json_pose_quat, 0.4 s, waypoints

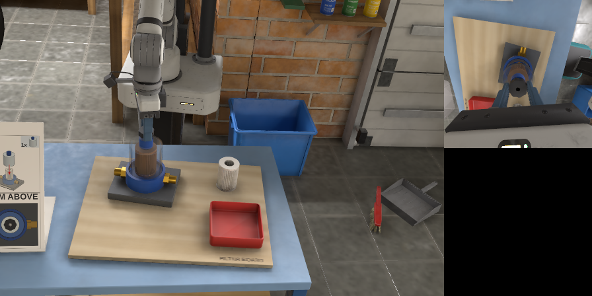R 602 42 198, 0 0 -100, -96 -28 0, 36. Base. Camera 1702 205 972, -81 2 -59, -4 99 10
{"arm": {"position": [0.602, 0.042, 0.198], "rotation": [0.000, 0.800, -0.600, 0.000], "gripper": 0.036}, "base": [0.000, 0.000, 0.000]}

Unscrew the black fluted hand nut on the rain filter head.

{"arm": {"rotation": [0.000, 0.989, -0.149, 0.005], "gripper": 0.000}, "base": [-0.001, 0.000, 0.000]}
